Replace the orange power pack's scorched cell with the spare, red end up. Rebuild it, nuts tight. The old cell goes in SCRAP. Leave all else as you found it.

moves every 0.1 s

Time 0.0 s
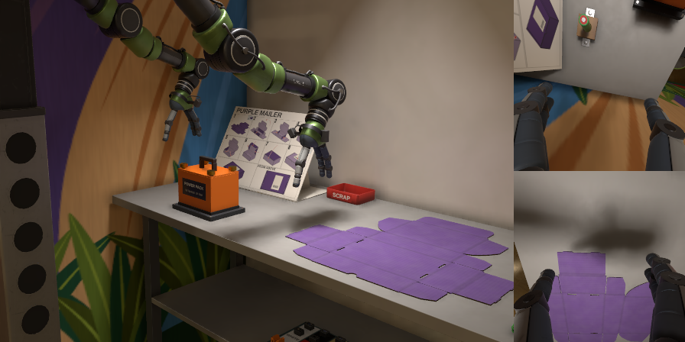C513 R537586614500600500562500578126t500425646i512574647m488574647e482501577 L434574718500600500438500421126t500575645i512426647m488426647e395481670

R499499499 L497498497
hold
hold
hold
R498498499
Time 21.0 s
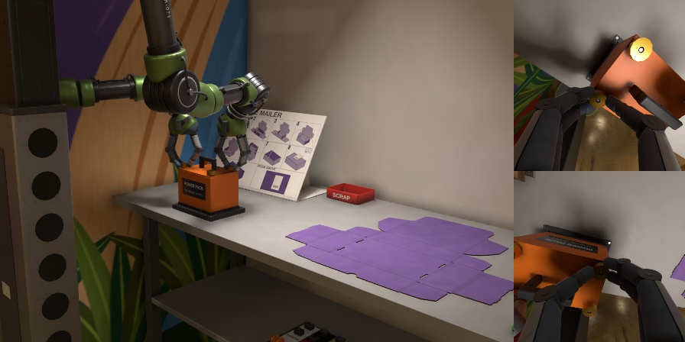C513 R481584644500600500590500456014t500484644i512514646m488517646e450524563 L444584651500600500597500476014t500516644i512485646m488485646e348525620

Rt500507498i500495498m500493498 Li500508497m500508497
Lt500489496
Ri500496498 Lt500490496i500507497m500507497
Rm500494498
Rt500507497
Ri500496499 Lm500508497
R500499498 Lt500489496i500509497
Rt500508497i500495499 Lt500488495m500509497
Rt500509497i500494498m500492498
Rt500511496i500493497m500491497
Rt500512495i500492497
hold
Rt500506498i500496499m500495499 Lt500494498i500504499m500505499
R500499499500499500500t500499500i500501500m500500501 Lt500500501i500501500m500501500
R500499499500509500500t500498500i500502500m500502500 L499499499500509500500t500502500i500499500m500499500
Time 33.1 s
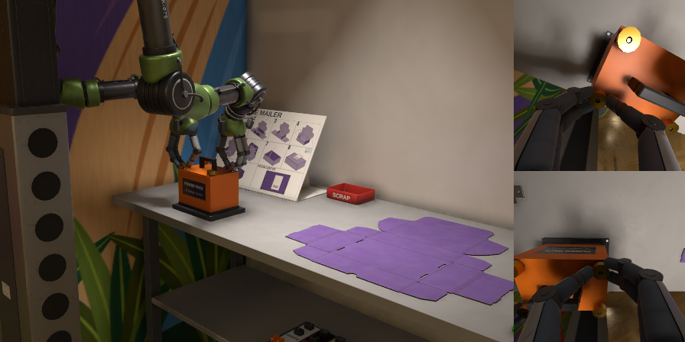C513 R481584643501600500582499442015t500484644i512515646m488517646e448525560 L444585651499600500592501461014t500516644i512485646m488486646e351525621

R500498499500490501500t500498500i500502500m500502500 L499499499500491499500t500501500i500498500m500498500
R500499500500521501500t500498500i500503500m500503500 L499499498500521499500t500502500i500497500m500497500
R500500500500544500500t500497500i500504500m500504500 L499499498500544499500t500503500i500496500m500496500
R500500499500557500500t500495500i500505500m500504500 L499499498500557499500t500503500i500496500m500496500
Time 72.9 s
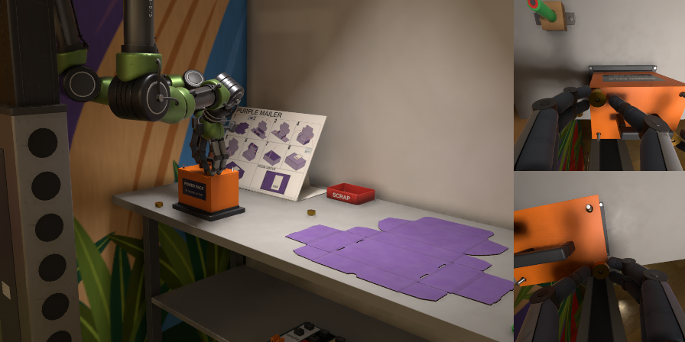C513 R467584629500600499558499419023t500480645i512519646m488519646e436526539 L458585665500600500556501417023t500521646i512481647m488480647e375525634

R499499500502545500500t500501500i500501500m500501500 L500498499499546500500t500498499i500503499
R499499500502523500500t500506498i500496499m500496499 L500499499499524500500t500493498i500506498m500505499
R499499499501493500500t500513495i500490497m500490497 L499499499499493500500t500493498i500507498m500505498
R499500499500467500500t500520491i500484494m500483494 L499500499500467500500t500494498i500508498m500506498
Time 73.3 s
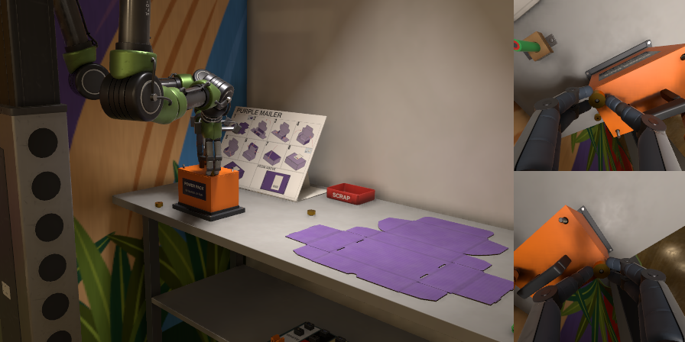C513 R467584629500600500526500403018t500483645i512518646m488518646e434525534 L459584665500600500523500403018t500517644i512482647m488482647e380524637

R498499499500449500500 L499500499500449500500t500494498i500508498m500507498
R498499499500440500500t500513495i500491497m500489496 L500499499500440500500t500493498i500508497
R498499499501437500500 L499499499500436500500t500492497i500509497
R499499499501436501500t500512496i500493498m500490497 L499499499500435500500t500491497m500507498
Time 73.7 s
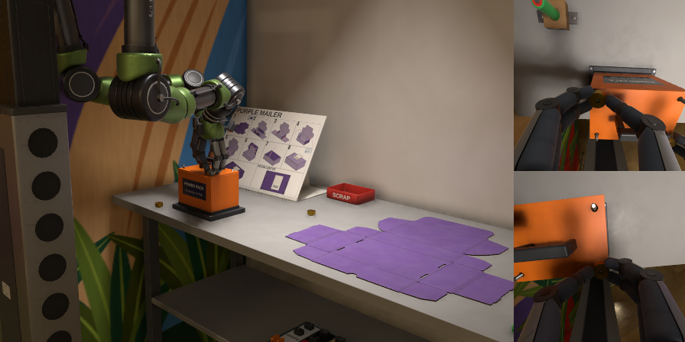C513 R466584629501600499570499429015t500484644i512515645m488517646e437526542 L459585665499600500567500426016t500516644i512484647m488484646e372525632

R499499498500436501500t500513495i500491497m500488496 L499499499500435499500t500490497i500510497
R499499499500439501500t500509497i500494498m500493498 L499499499500438499500t500492497i500507497m500506498
R499499499500454501500t500503499i500498500m500498500 L500499499500454498500t500497499i500502499m500501499
R499499499500476501500t500499500i500501500m500501500 L500499498500475498500t500501500i500499500m500499500
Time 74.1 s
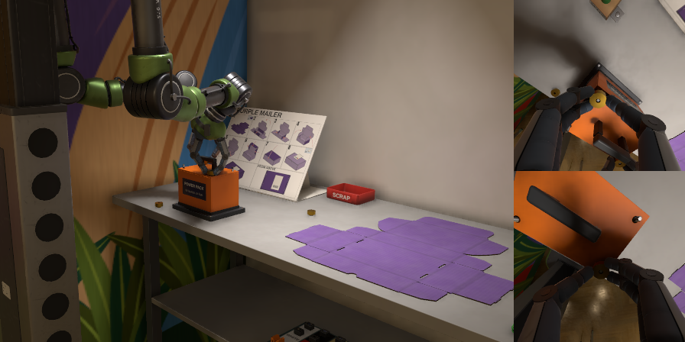C513 R466584629500600501600500494016t500483644i512516646m488517646e442526551 L459584665499600499599501490016t500517645i512484646m488484646e365526628

R500499499499507500500t500498500i500502500m500502500 L499499498500506499500t500502500i500497500m500497500
R500500500499533500500t500497500i500503500m500503500 L499499498500532499500t500503500i500497500m500496500
R500500500500551500500t500497500i500504500m500504500 L499499498500551499500t500504500i500496500m500495500
R500500500500560500500 L500499498500559499500t500505500i500495500m500495500
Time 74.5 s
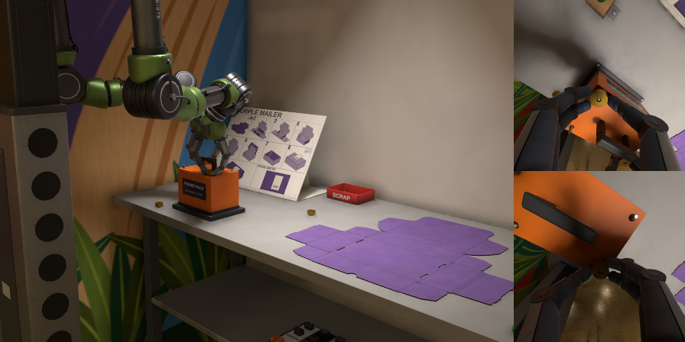C513 R466584629500600500598500482021t500481645i512518646m488520646e441526549 L458585665499600500598501478022t500520645i512481647m488481646e366526628

R499499500501563500500t500497500i500503500 L500499498500563499500
R499499500501564500500t500502501i500497501m500496500 L501499499500564499500t500497501i500505500m500504501
R499499500501563500500t500503501 L500499499499564499500t500497501i500505500m500504501
R500499500501560500500i500496500m500495500 L500499499499561499500t500496500i500505500m500505500
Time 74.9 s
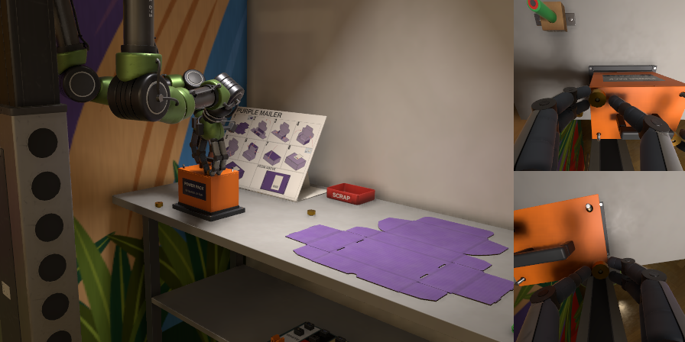C513 R467584629500600499559499419022t500480645i512519647m488519647e435526539 L459585665500600501556501417024t500521646i512480647m488480647e375525634

R499499500502545500500t500502499m500498499 L499498499499545500500i500502499m500502499
R499499500502524500500t500509497i500493498m500493498 L499498499499524500500t500491497i500507498m500507498
R499499500501493500500t500514494i500489496m500489496 L500499499499493500500t500484494i500513496m500512496
R498499499500467500500t500514494i500488495m500488496 L500499499500467500500t500481492i500517494m500516494
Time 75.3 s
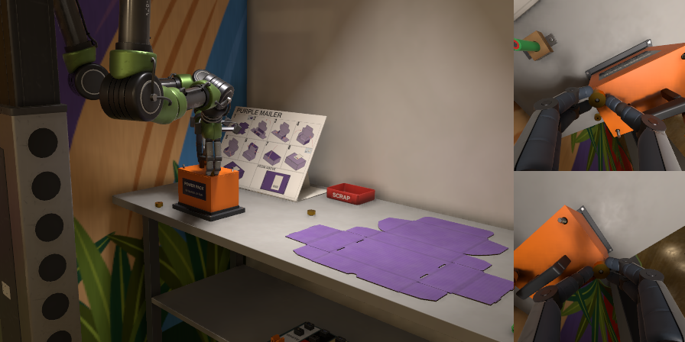C513 R467584629500600500528500404015t500484645i512516646m488516646e434525534 L458585665500600500524500403016t500516644i512483646m488483646e380524637

R498499499500449499500t500512495i500489496m500490497 L500499500500449500500
R498498499500440500500t500509497i500493498m500493498 L500499500500440500500t500489496i500511496m500511496
R498498499501437500500 L500499500500437500500t500491497i500509497m500509497
R499498499500436501500t500510496i500492497m500493497 L500499500500436500500t500490496
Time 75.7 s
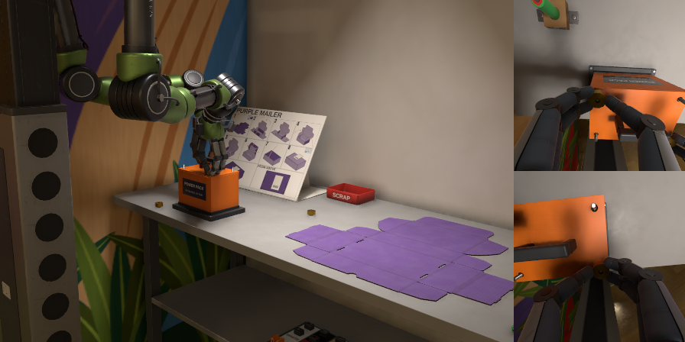C513 R466584629501600500576499435014t500484644i512515646m488515646e437526542 L459585665499600500574501432014t500516644i512484646m488485646e372525632

R499498499500436501500t500508497i500493498m500494498 L499499500500436499500
R499498499500439501500t500506498i500495498m500496498 L499499500500439499500t500492497i500507498m500507498
R499498499500454501500t500502500i500499500m500499500 L499499499500454498500t500497499i500502499m500502499
R499499499500476501500t500499500i500501500m500501500 L500499499501475499500t500501500i500499500m500499500
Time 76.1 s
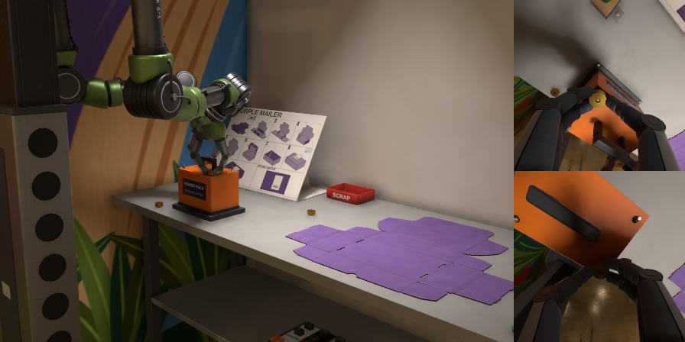C513 R466584629501600500600499494015t500483645i512515646m488516646e442526551 L459585665499600499600501490015t500517644i512484646m488485646e365526628

R499499500500507501500t500498500i500502500m500502500 L499499498501506499500t500502500i500498500m500498500
R500499500500533500500t500497500i500503500m500503500 L499499498501533500500t500503500i500497500m500497500
R500499500500551500500t500496500i500504500m500504500 L499499498500551500500t500504500i500496500m500496500
R500499500500560500500t500495500i500506500m500506500 L500499499500560499500t500505500i500495500m500494500
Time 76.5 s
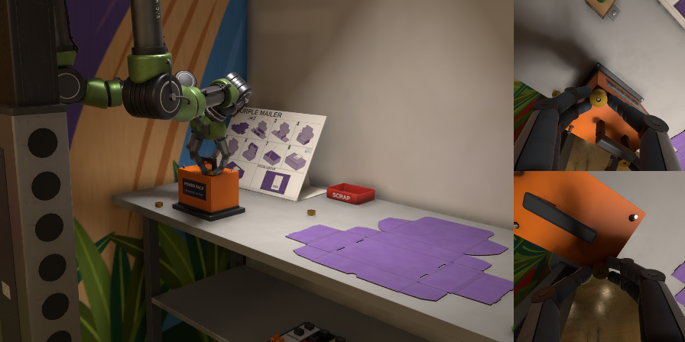C513 R466584629501600500597499475022t500480645i512519646m488519646e441526549 L459585665499600500596501471022t500520645i512481646m488482646e366526628

R499499500500563500500m500504500 L500499499499563499500
R499499500501564500500t500503500i500496500m500496500 L500499499499564499500t500497501i500504500m500504500
R499499500501564500500t500504500i500496500m500496500 L500499499499564499500t500497501i500505500m500504500
R499499500501561500500i500495500 L499498499499561499500t500496500m500504500
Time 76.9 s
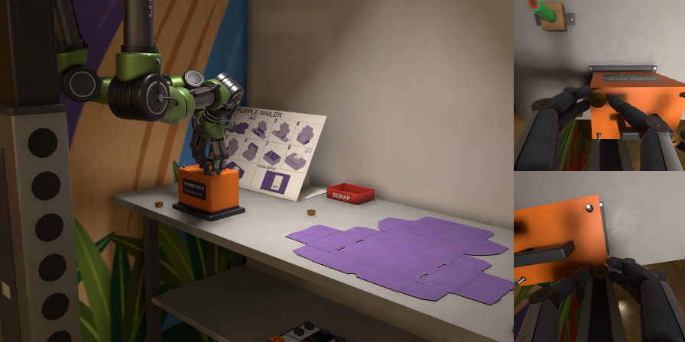C513 R467584629501600499558499419023t500480645i512519646m488519646e435526539 L459585665500600501556501417023t500521645i512481647m488481646e375525634

R499499500502545500500t500499500i500499500m500501500 L499498499499545500500t500499500i500501500m500501500
R499499500502523500500t500505499i500496499m500496499 L499499499499524500500t500494498i500504499m500504499
R499499500501492500500t500512496i500491497m500491497 L500499499499493500500t500488495i500510496m500509497
R499500499500466500500t500519492i500485494m500485495 L500499499500467500500t500482492i500516494m500514495
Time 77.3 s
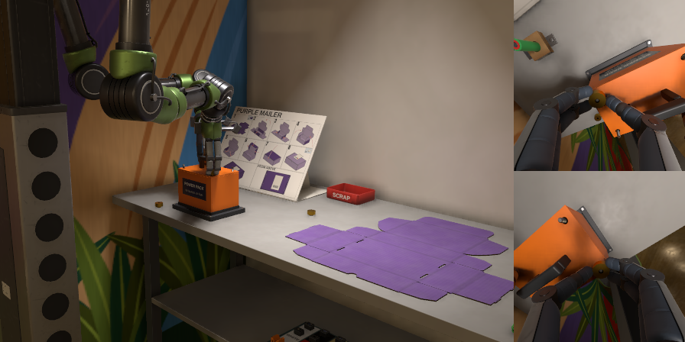C513 R467584629500600500528500404016t500483644i512516646m488517646e434525534 L459584665500600500525500403016t500516644i512483646m488483646e380524637

R498500499500449500500t500517492i500486494m500486495 L500499499500449500500t500486494i500513495
R498499499501440500500t500517492i500486495m500486495 L500499499500440500500
R498499499501437500500 L500499500500437500500t500485494i500513495m500513495
R499499499500436501500 L500499500500436500500t500484493i500514495m500514495
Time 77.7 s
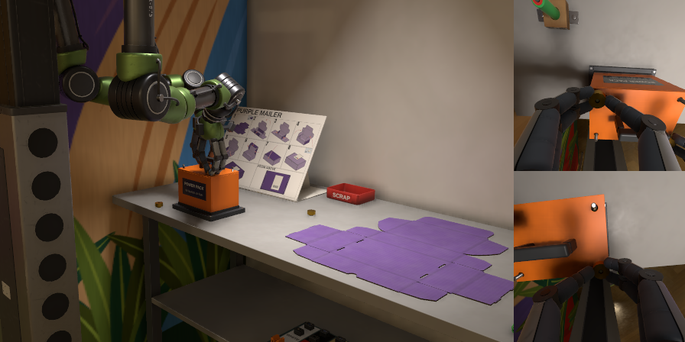C513 R466584629501600500576499435013t500485643i512515645m488515645e437526542 L459585665499600500574501432014t500515643i512484646m488485646e372525632

R499499499500436501500 L499499500500436499500
R499498499500439501500 L499499499500439499500
R499498499500455501500 L499498499500455498500
hold
